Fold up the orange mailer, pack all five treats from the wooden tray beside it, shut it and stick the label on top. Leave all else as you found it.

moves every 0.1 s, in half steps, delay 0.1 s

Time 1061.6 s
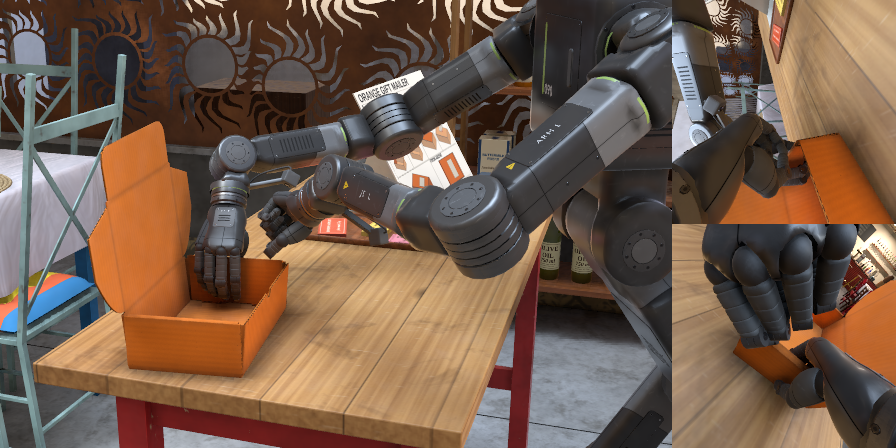C516 R458635607501600500490500400005t516540622i522560624m504559624r488558620l472559610e526577664 L471619602429571500499500400000t516459606i520450607m506455563r490457556l478458551e543578511

L503510498
L503508498
hold
L503508498
hold
hold
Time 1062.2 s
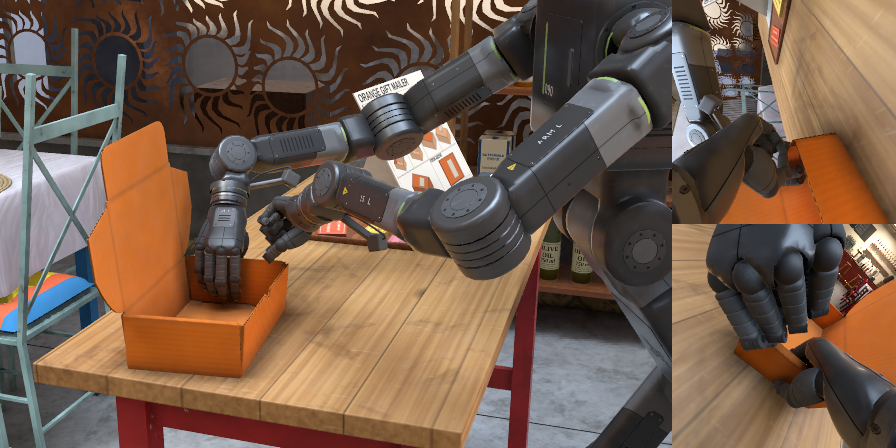C516 R458635607501600500490500400004t516540623i522560624m504559624r488558620l472559610e526577664 L471620602429570501499501400000t516459606i520450607m506455563r490457556l478458551e543578511

L503514498
L502518496
L502522496
Rt499520491i498482492m500491496r500497499l500499500 L501526494
hold
L503526493
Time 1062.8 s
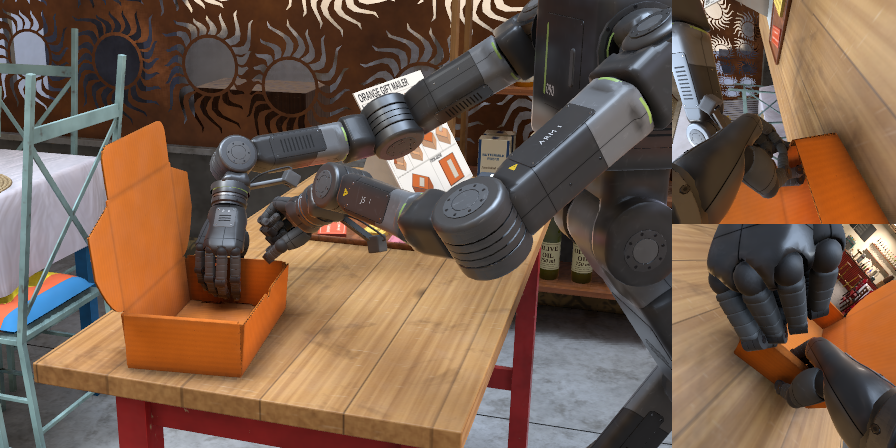C516 R458635607501600500490500400004t515540623i521559624m503558624r488557620l472558610e526577664 L471620602429570502499501400000t516459605i519450607m506455563r490457556l478458551e543578511

hold
hold
Rt500516494i500486495m501494497 L502520496
Rt500505498i500495498m500498499r500499500 L503516498
Rt500499500i500501500m500501500r500501500l500501500 L503510498
L502506499
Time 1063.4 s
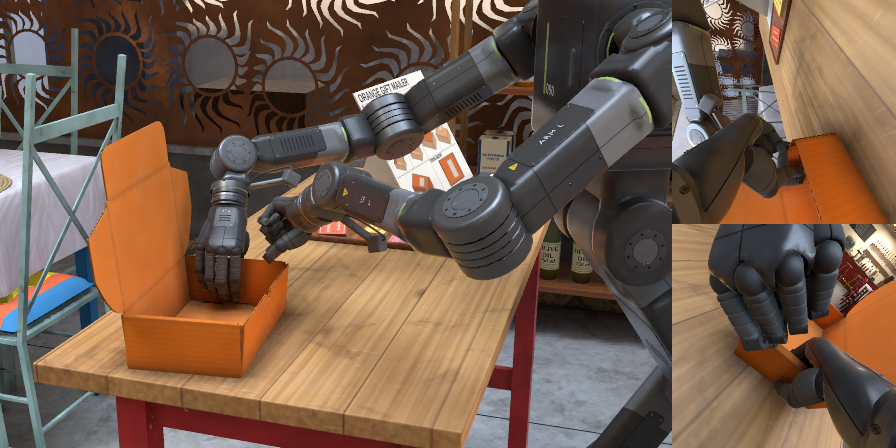C516 R458635607501600500490500400005t515539623i521560624m503559624r488557620l472558610e526577664 L471620602429570502499501400000t516459606i519450607m506455563r490457556l478458551e543578511

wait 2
L503506498
Rt499502499
Rt499503499i500498499m500499499
Rm500498499
Rt499503499
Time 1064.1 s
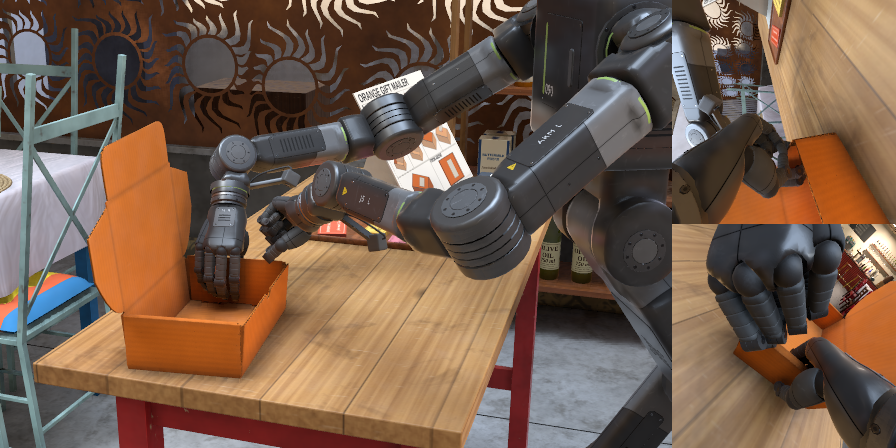C516 R458635607501600500490500400008t515538623i521561624m503560624r488558620l472559610e526577664 L471620602429571501499500400000t516459606i520450607m506455563r490457556l478458551e543578511

Rt499503499i500498499
Rt499504499 L503510498
R501498502t500498501i500502501m501502501r500501501l500503500 L503514498
Rt500501500i500501501m501501501r500500501l500501500 L502518496
R500500500t501505499i500498500 L502520496
R500502500t501506498m500499500 L502524496
R500502500t500504499m500498500r500498500l500499500 L501526494
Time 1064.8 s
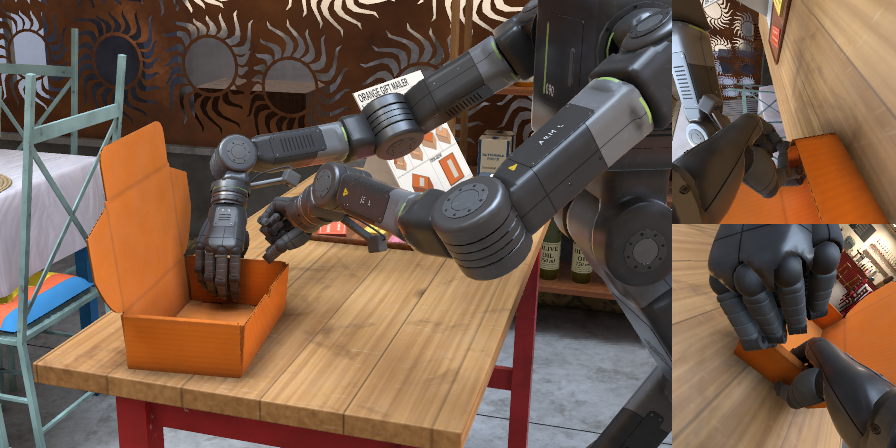C516 R458635607501600500490500400007t515539623i521561625m504561625r488559621l472560610e526577664 L471620602429570502499501400000t516459606i520450607m506455563r490457556l478458551e543578511

Rt500501500i500499500m500499500
Rt500499500i501500500
Rt500499500r500499500
Rt500499500i500501500
Rl500499500
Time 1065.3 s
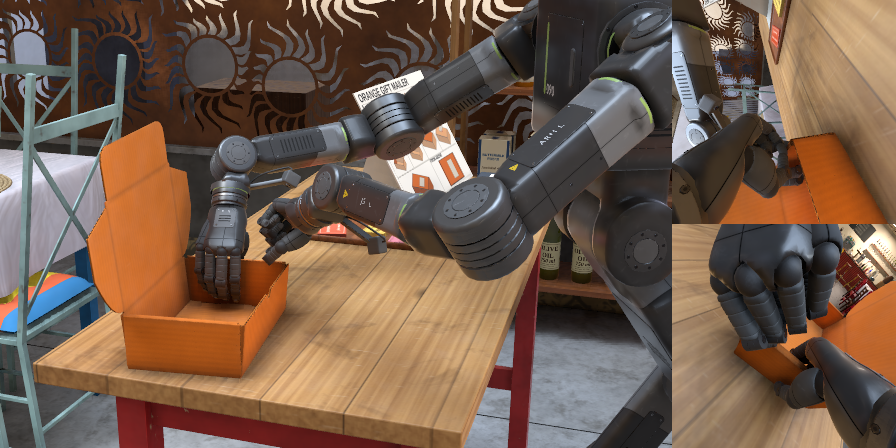C516 R458635607501600500490500400009t515537623i521562625m504560625r487558622l472559610e526577664 L471620602429570502499501400000t516459605i519450607m506455563r490457556l478458551e543578511

hold
Rt500497500r500502500l500501500
Rr500503500l500505500
hold
R500500503t500497501i500498500m500501500r500502500
Rt500498501
hold
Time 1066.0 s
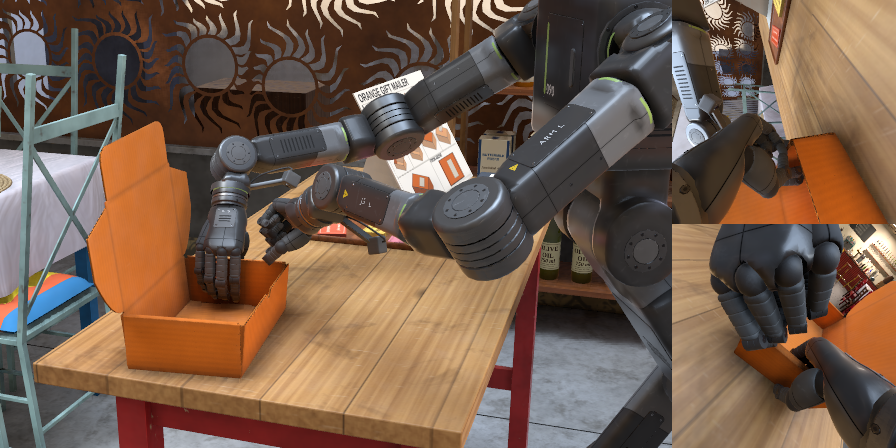C516 R458635607501600500490500400014t515533624i521562625m504561625r487561622l472564610e526577664 L471620602429570502499501400000t516459605i519450607m506455563r490457556l478458551e543578511

R500500500i500499500
hold
hold
Ri500498500 L502526496
L502528496
R498500497
R498498494
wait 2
Ri500501500
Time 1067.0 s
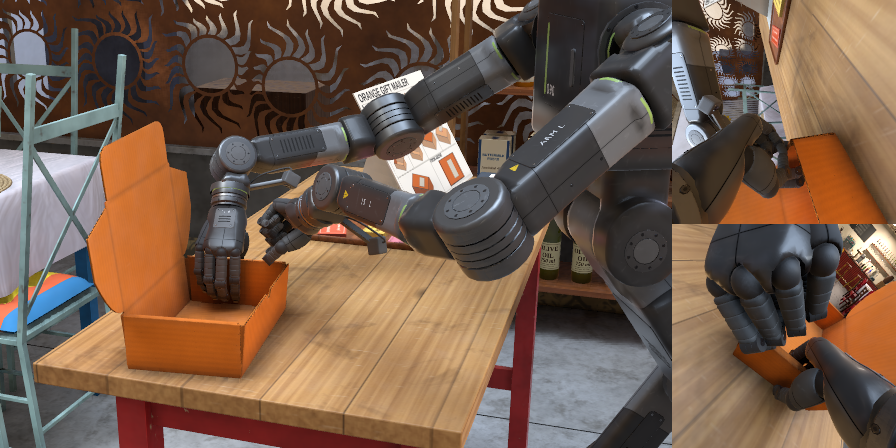C516 R458635607501600500490500400013t515533624i521560625m504561625r487561622l472564610e526577663 L471620602429570502499502400000t516459605i519450607m506455563r490457556l478458551e543579511

hold
hold
L502518496
L503510498
L503504500
R500498500 L503498500
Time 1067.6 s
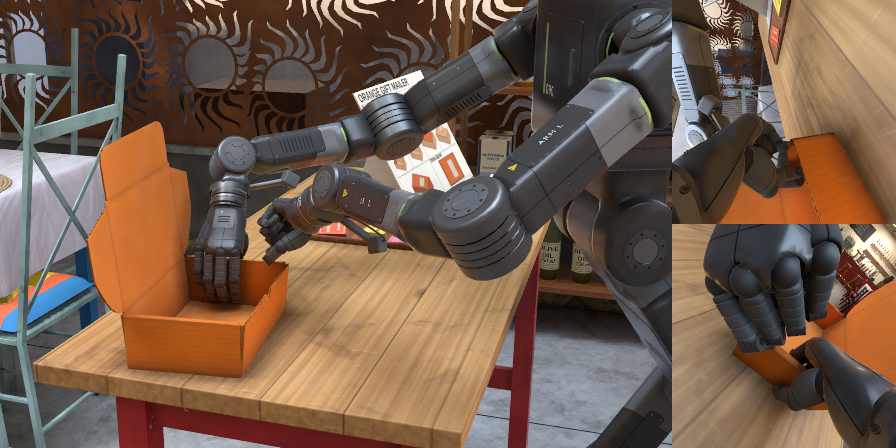C516 R458635607501600500490500400014t515533624i521561625m504561625r487561622l472564610e526577663 L471620602429571501499501400000t516459606i520450607m506455563r490457556l478458551e543578511

L503490500
L503486500
L502486499
hold
hold
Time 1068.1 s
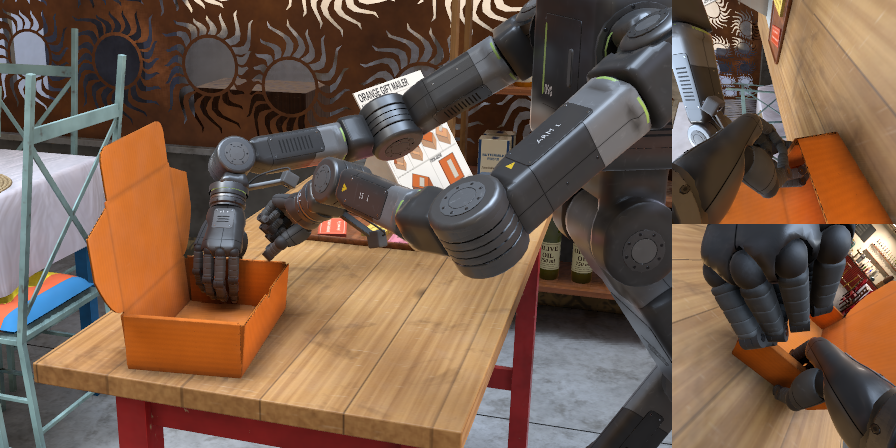C516 R458635607501600500490500400014t515533624i521561625m504561625r487561622l472564610e526577663 L471619602429571501499500400000t516459606i520450607m506455563r490457556l478458551e543578511

hold
R504496505 L506478491500500497500
R507494512 L508460480503498493500
R514494529 L513448456505496486500
R524496547501502502500 L519452437508494480500
R530498558 L523454419507492475500
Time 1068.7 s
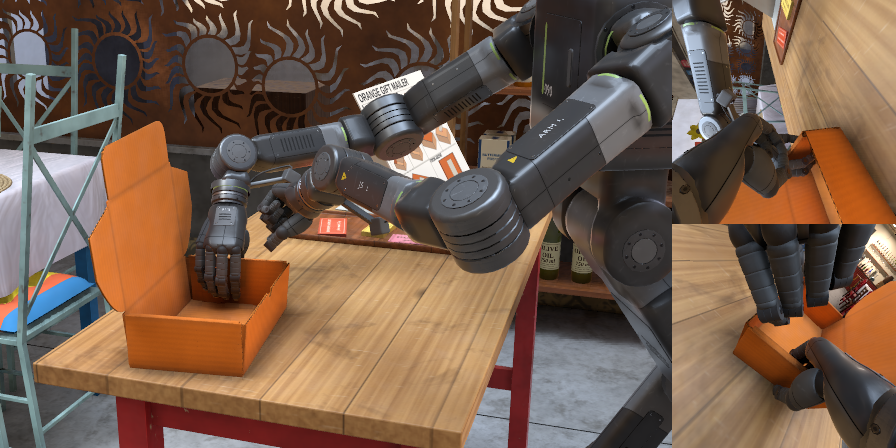C516 R459634610501600500490500400014t515533624i521562626m504561625r487561622l472564610e528579669 L473612596434575501501502400000t516459606i520450607m506455563r490457556l478458551e543572503

R531498559500502500500i500499500 L526456410508490470500
R530498558499502498500e528504559 L528458406508488467500
R532498558499504498500 L525456405508488467500
R532498558 L525456405509490469500
R530498558500502500500 L524460411509490471500
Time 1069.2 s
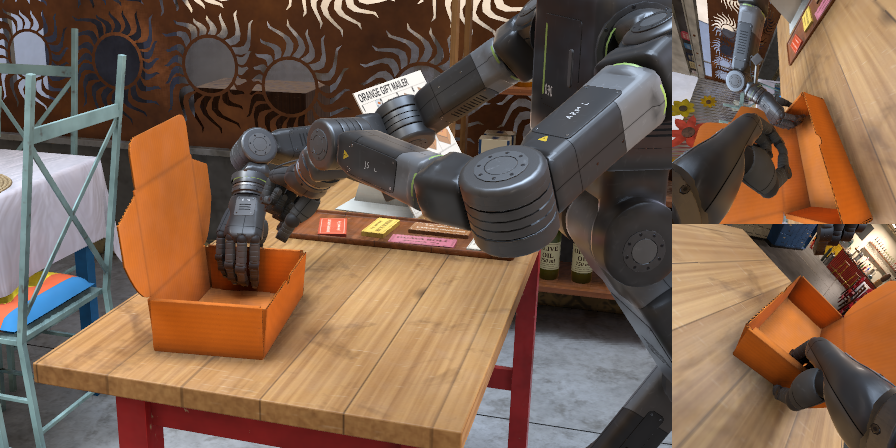C516 R467634625500600500488500401014t515533624i521561626m504561625r487561622l472564610e536581684 L479602574454589502511507401000t516459606i520450607m506455563r490457556l478458551e550561486

R530498558500502500500i500499499 L518472440505494479500
R528498556
R525498548500502500500i500499499
R520500537i500499500
R511498519500502500500
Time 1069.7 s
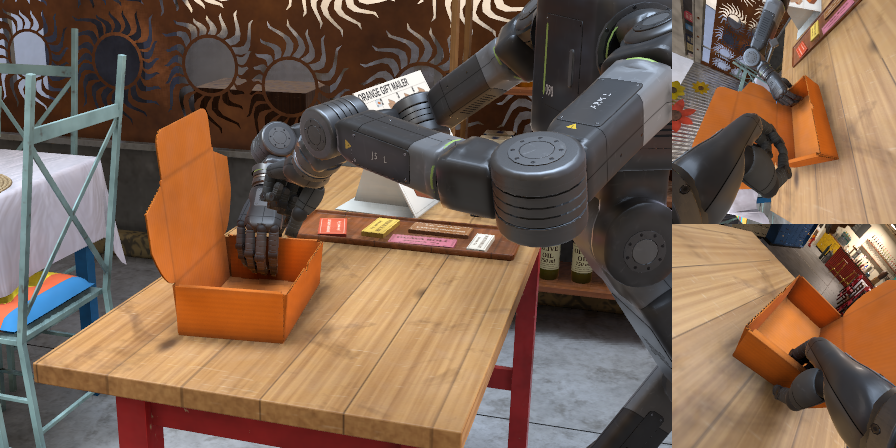C516 R473634638500600500486500401014t515533624i521561625m504561625r487561622l472564610e543581695 L482598564465594503515509402000t516459606i520450607m506455563r490457556l478458551e553558482

hold
hold
R502498499
hold
hold
